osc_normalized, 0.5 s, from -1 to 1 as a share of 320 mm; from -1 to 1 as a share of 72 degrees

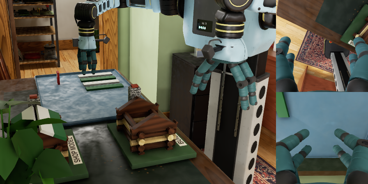R 374 -407 143, 2 -1 -100, 45 90 1, 45, tips 19 -31 131, 19 31 131, -19 30 131, -19 -30 131. L 507 263 255, 0 0 -100, 0 -100 0, 112, tips 19 66 131, 19 -66 131, -19 -66 131, -19 66 131. Base. Camera 1165 617 527, -68 -64 -35, -69 72 1

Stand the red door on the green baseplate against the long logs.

[-0.086, -0.404, -0.088, -0.026, -0.048, -0.003, 0.20, 0.000, 0.000, 0.000, 0.000, 0.000, 0.000, 0.000, 0.000, 0.000, 0.000, 0.000, 0.000, 0.000, 0.000, 0.000, 0.000, 0.000, 0.000, -1.00, 0.000, 0.000, 0.000, 0.000, 0.000, 0.000, 0.000, 0.000, 0.000, 0.000, 0.000, 0.000, 0.000, 0.000, 0.000]
